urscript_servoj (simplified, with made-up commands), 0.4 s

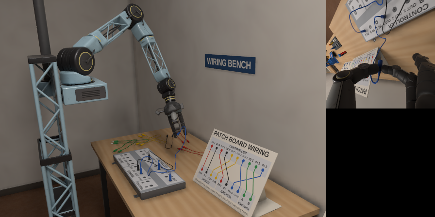R joints -35 60 -32 122 -9 12 -36, 563 -76 234, 0 -50 -86, 49 75 -44, 4, tips 0 -16 159, 30 94 177, 0 11 160, -30 95 176. Torso joints 823. Base. Camera -149 -1488 765, 39 89 -24, 91 -41 -5
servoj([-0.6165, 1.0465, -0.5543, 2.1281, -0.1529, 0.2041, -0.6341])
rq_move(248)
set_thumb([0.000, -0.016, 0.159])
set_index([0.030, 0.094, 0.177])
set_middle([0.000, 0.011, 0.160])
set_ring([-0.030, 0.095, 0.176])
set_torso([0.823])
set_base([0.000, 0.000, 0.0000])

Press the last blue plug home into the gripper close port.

servoj([-0.5650, 1.0336, -0.6231, 2.3447, -0.4855, -0.3364, -0.8127])
rq_move(255)
set_thumb([0.000, 0.002, 0.146])
set_index([0.030, 0.095, 0.176])
set_middle([0.000, -0.015, 0.141])
set_base([0.000, 0.000, 0.0001])
